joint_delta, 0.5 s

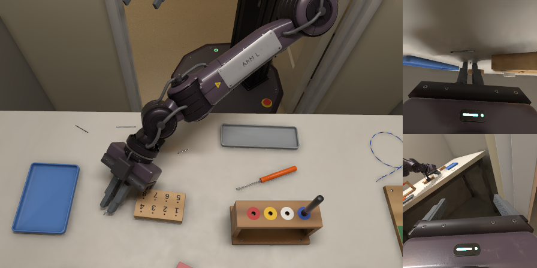R joints -21 42 -57 104 38 13 -138, 337 -86 9, 87 45 -20, 37 -86 -34, 110. L joints 29 33 -34 57 -1 -28 -125, 713 408 15, 77 24 -58, -30 95 0, 10. Torso joints 773. Camera 715 679 721, -32 -37 -87, -81 59 5

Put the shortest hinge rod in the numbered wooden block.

R500500500500500499500500 L502498500493495501501490
